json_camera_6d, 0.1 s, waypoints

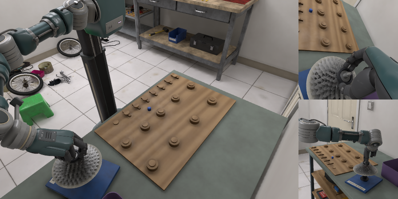R -235 164 584, 9 71 70, 97 -23 10, 35, tips 15 23 124, 24 73 126, 6 74 125, -10 41 59, -22 41 54. Base. Camera 653, -4 -74 -67
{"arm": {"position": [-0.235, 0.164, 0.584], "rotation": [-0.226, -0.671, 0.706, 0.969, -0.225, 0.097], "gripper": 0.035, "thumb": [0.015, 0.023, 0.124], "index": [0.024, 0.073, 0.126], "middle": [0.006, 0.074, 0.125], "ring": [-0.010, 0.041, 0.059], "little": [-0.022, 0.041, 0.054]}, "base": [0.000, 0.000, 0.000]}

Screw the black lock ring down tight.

{"arm": {"position": [-0.237, 0.167, 0.586], "rotation": [0.407, -0.669, 0.622, 0.909, 0.228, -0.350], "gripper": 0.019, "thumb": [0.017, 0.037, 0.121], "index": [0.023, 0.063, 0.123], "middle": [0.006, 0.065, 0.123], "ring": [-0.010, 0.041, 0.060], "little": [-0.021, 0.040, 0.054]}, "base": [0.000, 0.000, 0.000]}
